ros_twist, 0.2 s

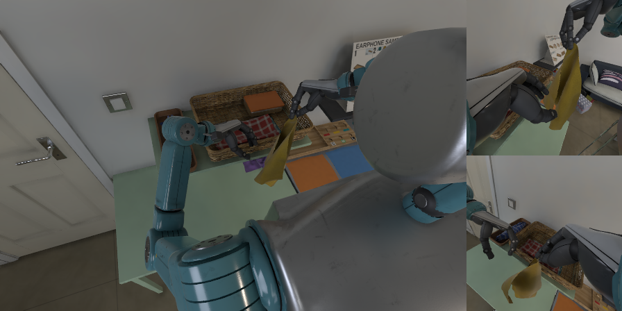R 354 -74 653, -6 41 -91, 99 14 0, 0, tips 13 48 123, 22 48 125, 5 51 126. L 348 49 556, -47 -57 -68, -76 65 -2, 38, tips 15 -20 125, 21 -73 125, 4 -73 125. Base. Camera -12 260 1095, 53 -24 -81, -33 -94 6

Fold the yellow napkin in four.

right_twist: {linear: {x: 0.000, y: 0.000, z: 0.000}, angular: {x: 0.00, y: 0.00, z: 0.00}}
right_gripper: {position: 0.000}
right_thumb: {thumb_x: 0.000, thumb_y: 0.000, thumb_z: 0.000}
right_index: {index_x: 0.000, index_y: 0.000, index_z: 0.000}
right_middle: {middle_x: 0.000, middle_y: 0.000, middle_z: 0.000}
left_twist: {linear: {x: -0.008, y: 0.072, z: -0.038}, angular: {x: -0.24, y: 0.23, z: 0.22}}
left_gripper: {position: 0.043}
left_thumb: {thumb_x: 0.000, thumb_y: 0.008, thumb_z: 0.000}
left_index: {index_x: 0.000, index_y: -0.016, index_z: 0.000}
left_middle: {middle_x: 0.000, middle_y: -0.015, middle_z: 0.000}
cmd_vel: {linear: {x: 0.000, y: 0.000}, angular: {z: 0.00}}
